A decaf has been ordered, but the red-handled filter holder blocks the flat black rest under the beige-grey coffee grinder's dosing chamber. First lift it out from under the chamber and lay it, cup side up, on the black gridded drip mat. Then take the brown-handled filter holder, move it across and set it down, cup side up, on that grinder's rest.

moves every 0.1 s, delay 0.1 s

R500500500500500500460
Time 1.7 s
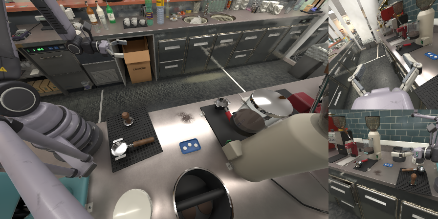C554 R457559376599511507507506400092

R504502498502501500460
R511505496504502501460
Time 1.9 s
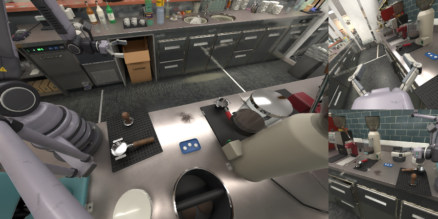C554 R457559376599511507506506400090

R521510493508503502460
R531515489512504503460
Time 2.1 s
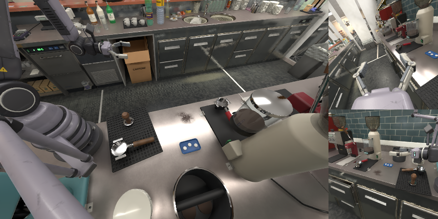C554 R460560375599512506505510401075

R538519487515505504500
R541521486516506504500
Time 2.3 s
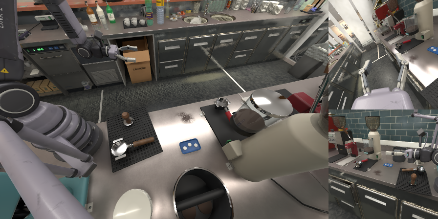C554 R466563373599513504502518402062

R542521485517506504500
R542521484517506504500
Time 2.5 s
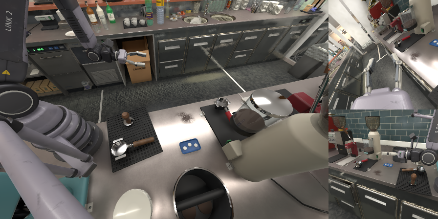C554 R477569369599517501495533406040

R543521484517506504500
R543521484517506503500
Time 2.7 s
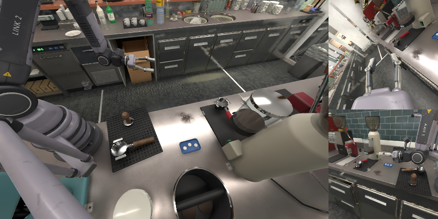C554 R486574366598520499490545411040

R542521484517506503500
R542521484517505504500
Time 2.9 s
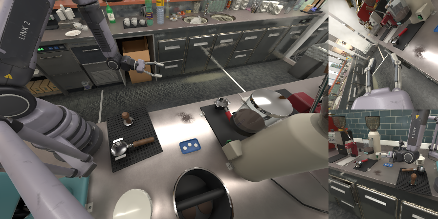C554 R496578362597523497484556419040

R542521484517505503500
R542521484517505503500
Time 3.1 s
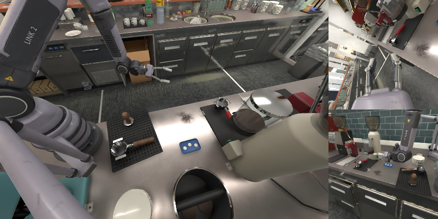C554 R505583359596526496480566427040

R543521483518505504500
R541521484517505504500
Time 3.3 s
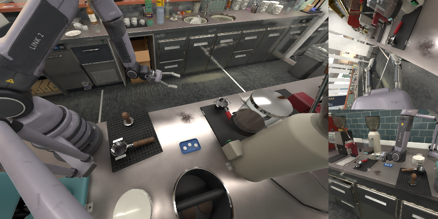C554 R513587356596528496476572435040

R542522483517505504500
R542521483517505504500
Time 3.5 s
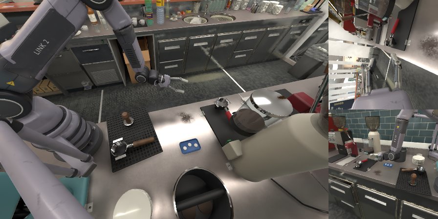C554 R524593351594533496470581449040

R542521483517505504500
R542521484517505504500
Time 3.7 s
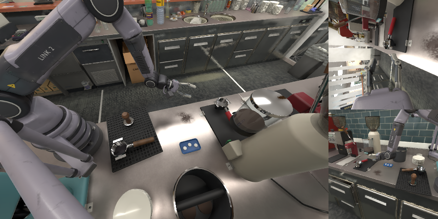C554 R534597348593536497466586462040

R542521484517505504500
R543522484517505505500
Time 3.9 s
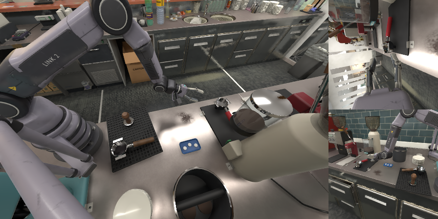C554 R543602344592539498462589475040

R542521485516505506500
R540520487515504506500
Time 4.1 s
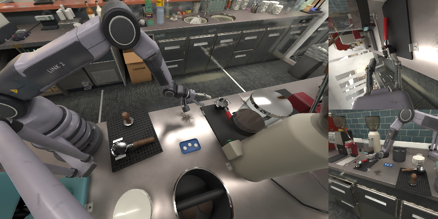C554 R553607340590543500457590488040

R534517491511504504500
R524512495507503503500
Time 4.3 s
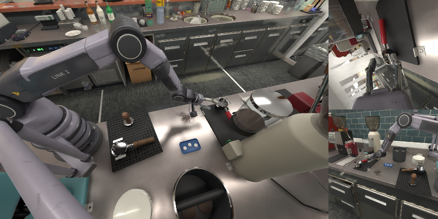C554 R562612338588547502453588499040

R513506498
R505502500501500501500
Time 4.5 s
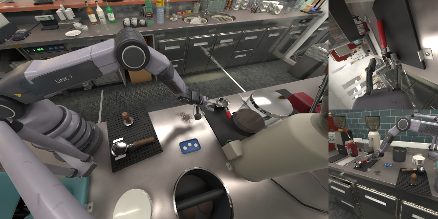C554 R565614337588548502452588503040

hold
hold
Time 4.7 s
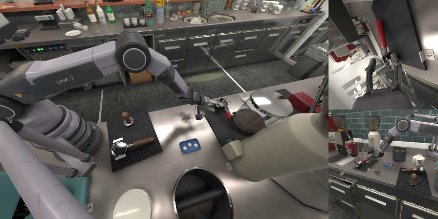C554 R567614337587549502451587504040

hold
R506504499501501500500
R512509499502501501500
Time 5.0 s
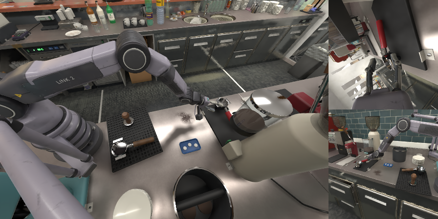C554 R567614337587549502451587504040

R517514499502502503500
R520514500501502504500
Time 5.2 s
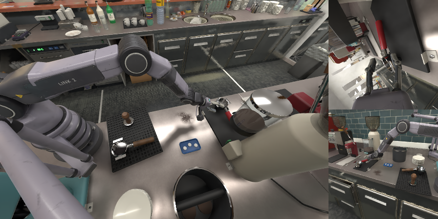C554 R569616336587549502451587506040

R519512501500501503500
R517510501500501502500
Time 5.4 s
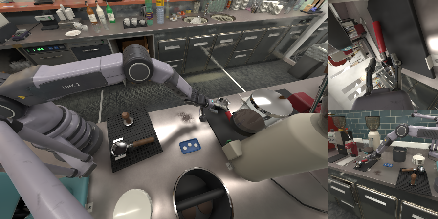C554 R574619336585552501448585507040

R515509501500501502500
R512507502500500501500
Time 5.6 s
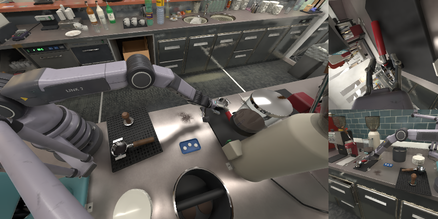C554 R578622336584554500447584508040

R509505502
R507504501501499500500
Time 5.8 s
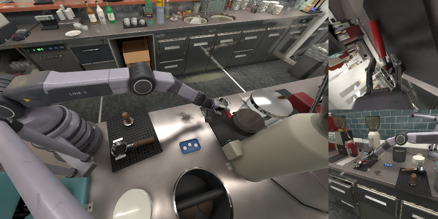C554 R581623337584554500446584508040

R505502500
R504501500500499499500
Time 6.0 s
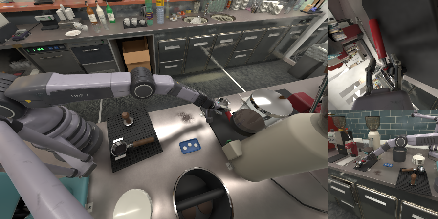C554 R582624337584555500446583508040

R503502500
R503502500500500499500
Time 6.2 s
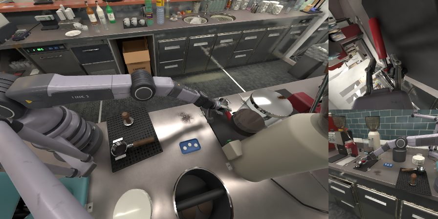C554 R583624337584554501446584508040

R503501500
R502502500500500499500
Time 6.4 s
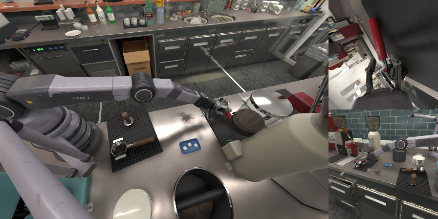C554 R584625337584554501447584508040

R503501500
R503501500501499499500
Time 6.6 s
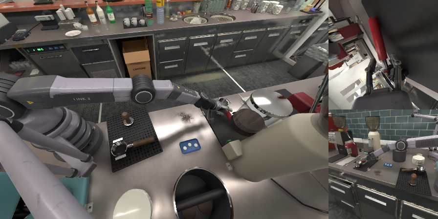C554 R584625337585553501447584508040

R502502500
R502501500500500499500
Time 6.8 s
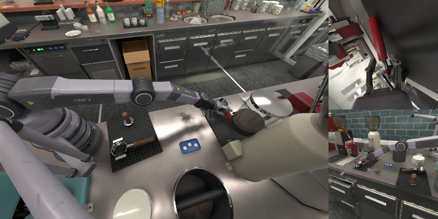C554 R585626337585553502447585508040

R502501500500500498500
R502502500
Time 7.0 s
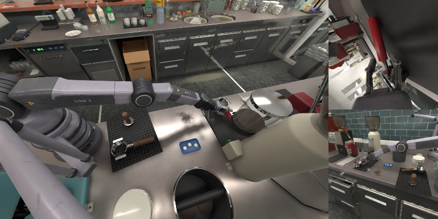C554 R585626337585552502448585508040

R502501500501499499500
R502501500501499499500
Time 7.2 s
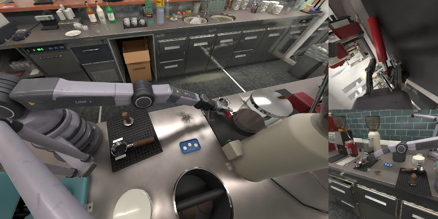C554 R586626337586551502449586508040

hold
hold
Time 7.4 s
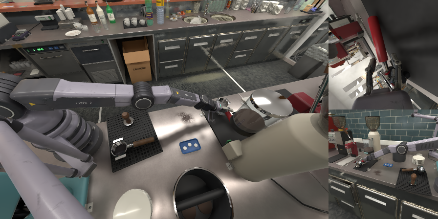C554 R586627337586550504450586508040

hold
hold
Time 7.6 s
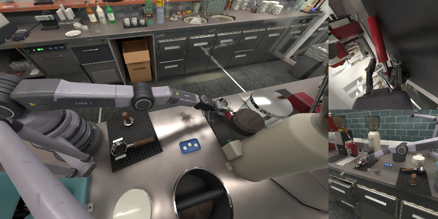C554 R586627337587550504450586508040

R500500500500500500460
hold
hold
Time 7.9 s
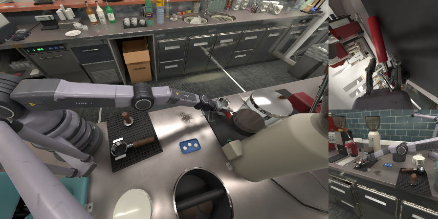C554 R586627337587550504450586508039

hold
hold
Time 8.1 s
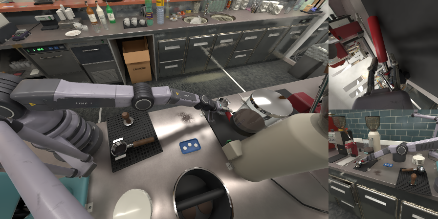C554 R586627337587550504450586508025

hold
hold
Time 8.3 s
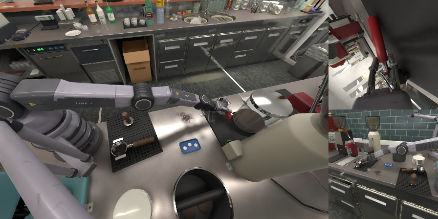C554 R586627337587550504450586508024

hold
R500497500500501500500
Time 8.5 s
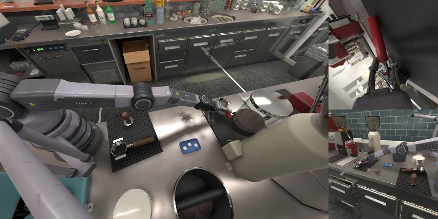C554 R586627337587550504450586508024

R501491500500502501500
R500485501500505501500
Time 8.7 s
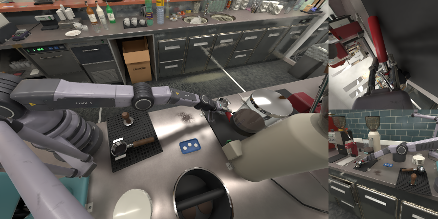C554 R586627337586550503450586509024

R497483502500509501500
R494485503500510500500
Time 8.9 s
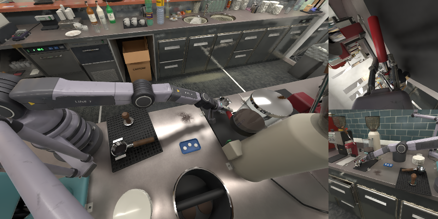C554 R586624337586551500449586510024

R494489502500509500500
R495495501501506500500
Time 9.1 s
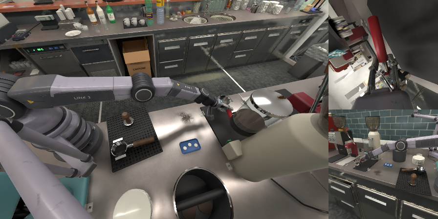C554 R585621338586551493450586514024

hold
hold
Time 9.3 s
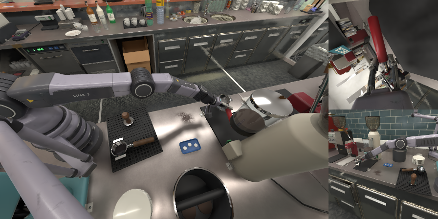C554 R583620338585551489451585516024

hold
R498499500500503500500
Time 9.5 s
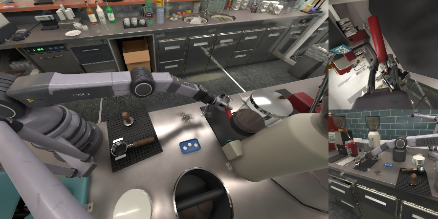C554 R583619338585551488451585517024

R493499500500506500500
R486498500500510500500
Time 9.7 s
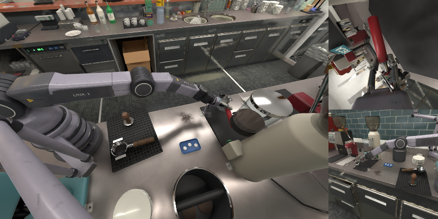C554 R583620338585551487451585517024

R480497499501514499500
R474497498501517499500
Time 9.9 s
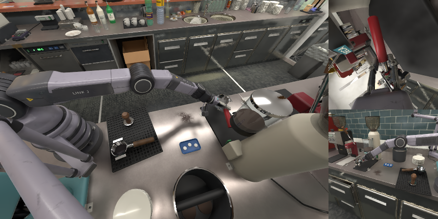C554 R580619338584551481452586520024

R468497496500518500500
R461496495500518500500
